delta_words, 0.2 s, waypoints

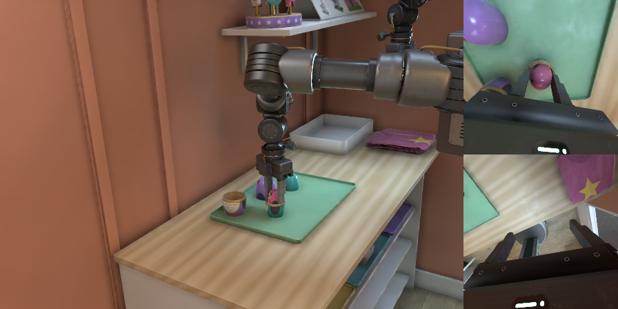R 553 311 1564, 0 100 0, 73 0 68, 110. L 96 570 1219, 1 100 0, 58 0 -81, 42. Camera 633, -2 34 94, 100 5 0

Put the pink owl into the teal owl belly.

R right 0 L down 5 tipaway 0 close 9
